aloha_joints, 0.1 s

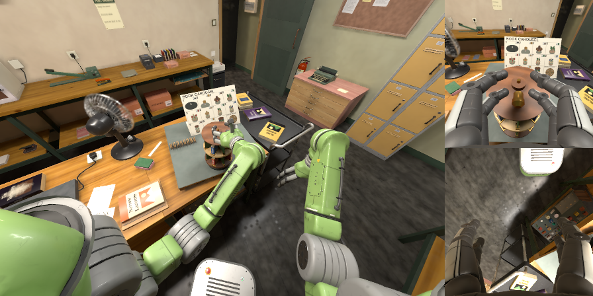R joints 7 -24 97 45 109 161 11, 468 -248 217, 0 0 -100, 0 100 0, 126, tips 18 -74 147, 18 74 147, -18 74 147, -18 -74 147. L joints -33 -9 59 74 89 98 -69, 617 105 341, 80 51 -32, 54 -84 1, 36, tips 18 26 147, 18 -26 147, -18 -26 147, -18 26 147. Torso joints 846. Base. Head 10 48. Camera 111 13 791, 66 12 -75, 17 -98 0
[-0.582, -0.155, 1.023, 1.284, 1.555, 1.704, -1.198, 0.29, 0.018, 0.026, 0.147, 0.018, -0.026, 0.147, -0.018, -0.026, 0.147, -0.018, 0.026, 0.147, 0.129, -0.425, 1.685, 0.787, 1.895, 2.809, 0.195, 1.00, 0.018, -0.074, 0.147, 0.018, 0.074, 0.147, -0.018, 0.074, 0.147, -0.018, -0.074, 0.147, 0.846, 0.000, 0.000, 0.000, 0.174, 0.839]

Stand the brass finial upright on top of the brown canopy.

[-0.612, -0.196, 0.936, 1.322, 1.449, 1.547, -1.014, 0.29, 0.018, 0.027, 0.146, 0.018, -0.026, 0.147, -0.018, -0.025, 0.147, -0.018, 0.026, 0.147, 0.128, -0.424, 1.684, 0.788, 1.895, 2.809, 0.196, 1.00, 0.018, -0.074, 0.147, 0.018, 0.074, 0.147, -0.018, 0.074, 0.147, -0.018, -0.074, 0.147, 0.846, 0.000, 0.000, 0.000, 0.174, 0.839]
